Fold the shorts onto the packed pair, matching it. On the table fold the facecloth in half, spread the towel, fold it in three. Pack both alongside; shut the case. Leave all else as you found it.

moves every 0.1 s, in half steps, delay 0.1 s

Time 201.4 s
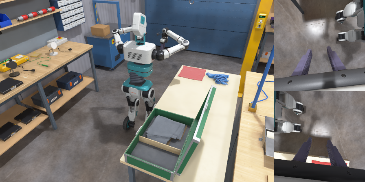C535 R566760834487599506547500588050e619717772 L508761864512599494453500412050e425710871

B571500501
B570500501
B569500501
B567500500
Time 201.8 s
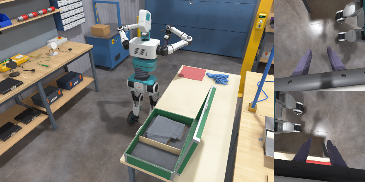C535 R580760861487599506547500588050e634717800 L522761892512599494454500411050e439710899

B564500500
B560501500
B556501501
B551500501
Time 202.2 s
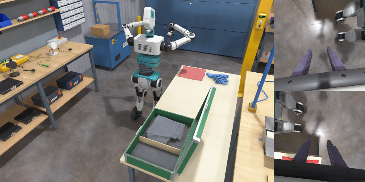C535 R593760886487599506547500588050e647717825 L535761916512599494454500411050e452710924

B546499500
B540500500
B534500500
B528500501
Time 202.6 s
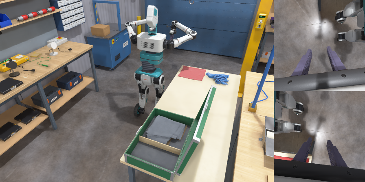C535 R602761903487599506546501589050e657717844 L544761933512599494454500411050e462710942

B522500500
B515500500
B507500500
B502500499
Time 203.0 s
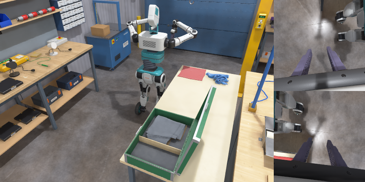C535 R606761911487599506546501589050e662717853 L548761941512599494454500411050e467710951

B501500494
B503500487
B505500480
B506500474
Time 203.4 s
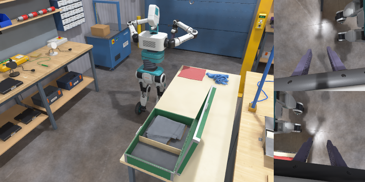C535 R608760909488599507549500587050e662717851 L551761941512599494451500413050e469710953

R502500499 L502500499 B507500467
B509500461
B510500455
B511499450
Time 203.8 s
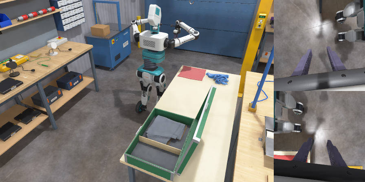C535 R617760904488599508558500582050e664717841 L564760941512599492442500418050e482710961

R499500498 B512499444
B513499439
R502500499500502500500 B514499435
B515499431
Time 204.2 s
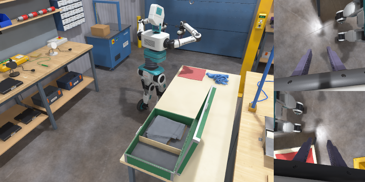C535 R630760892490599510571500570050e665717823 L584761939510599490429500430050e506710972

L502500499 B516499427
L502500499500502500500 B517499424
B517499421
B517499419
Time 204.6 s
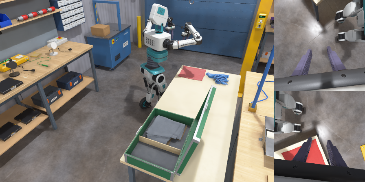C535 R643760875493599512586500552050e662717800 L609761931507599488415500448050e540710981

R499500498 B518499418
B518499417
B518498416
B518498416
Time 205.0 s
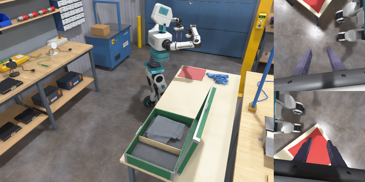C535 R653760853496599514596500529050e653717775 L634761915504599487404500471050e579710981

B518499417
B518499418
B518499420
B517499423
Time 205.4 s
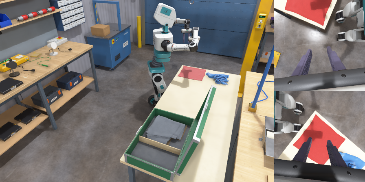C535 R657760828499599514600500504050e637717753 L654761894500599486400500496050e618710971

B516499425
B515499428
B515499432
B514499437
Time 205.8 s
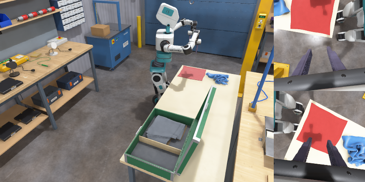C535 R655760806503599514598500481050e618717738 L667761871497599487402500519050e650710954

B513499442
B512499446
R501500502 B510500451
B509500458
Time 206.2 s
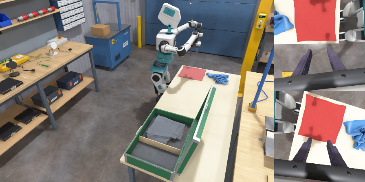C535 R650760790505599513593500464050e602717728 L673761851495599487407500536050e672710935

B508500464
B507500470
L501500502500498500500 B505500476
B503500483
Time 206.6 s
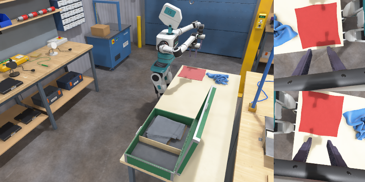C535 R647760781506599513589500455050e591717725 L676761839494599488411500545050e684710922

R501498502500498500500 B502500490
hold
R501500502
hold
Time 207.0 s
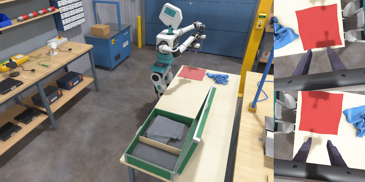C535 R645760779506599513588500453050e587717724 L676761837494599488412500547050e687710918

hold
hold
R500506500 L500506500
R502532504 L499532503
R503560507 L500560504
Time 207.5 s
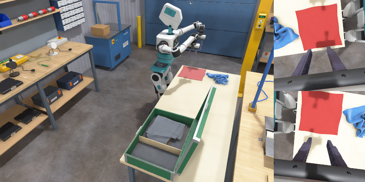C535 R645761779506599513588500453050e587717724 L676761837494599488412500547050e687710918

R504572509 L500572506
R502572510 L499572507
R502574510 L499574507
R504574509 L499574507
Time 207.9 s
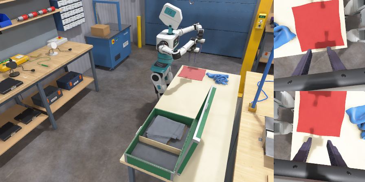C535 R646775781506599513588501453050e588724723 L676775838494599488412500547050e688717920

R504574509500498500500 L499574507e501526513
R502572510 L500572506
R502572510 L500572506
R504574509e506528504 L499572507500498500500
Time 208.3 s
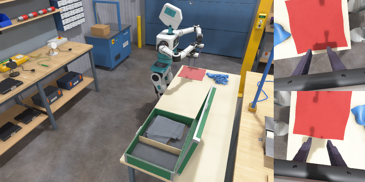C535 R647791783506599513589501454050e589732723 L676792839494599488412500547050e688724922

R504574509 L499572507
R504572509 L499572507
R502572510 L499572507
R502572510 L500572506
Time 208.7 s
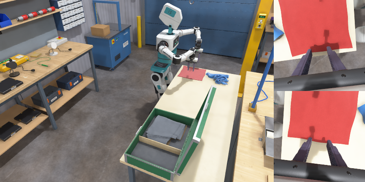C535 R647808785506599513589501454050e590739724 L675808841494599488411500546050e689731923

R502568504 L502568504
R500562500 L500562500
R499560498 L500558500e501522491
R500554500499500498500 L499556503e500518496
